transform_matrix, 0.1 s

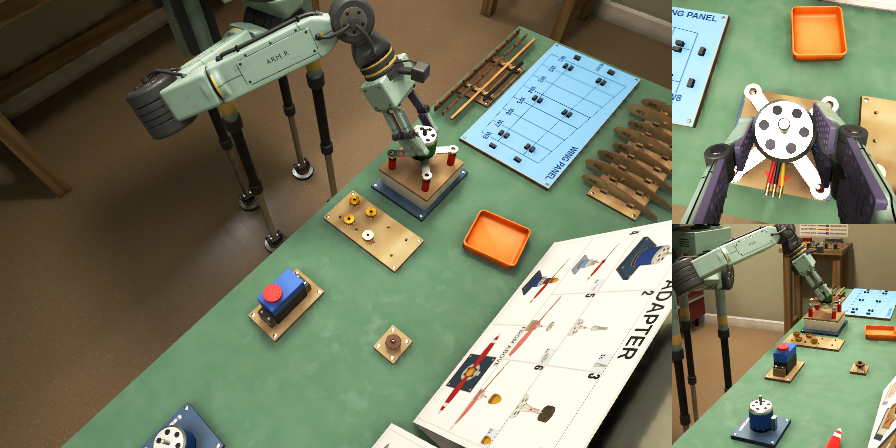R 667 56 993, 54 23 -81, 39 -92 0, 47. Camera 1095 -364 1648, -47 24 -85, 56 83 -8
matrix: 0.748 0.389 0.537 0.667 0.314 -0.921 0.229 0.056 0.584 -0.003 -0.812 0.993; gripper: 0.047

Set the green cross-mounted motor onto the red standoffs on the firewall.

matrix: 0.748 0.388 0.538 0.667 0.313 -0.921 0.229 0.056 0.585 -0.003 -0.811 0.989; gripper: 0.037
